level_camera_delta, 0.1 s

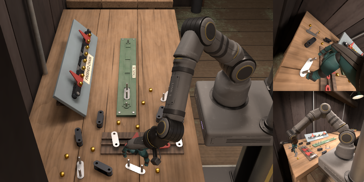R -1 924 680, 0 100 0, -90 0 44, 45, tips 13 0 104, 13 78 105, 5 36 62. Base. Camera 984, 0 67 74, 100 0 0

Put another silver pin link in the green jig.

R500500502500500500501t500500500i500500500m500500500
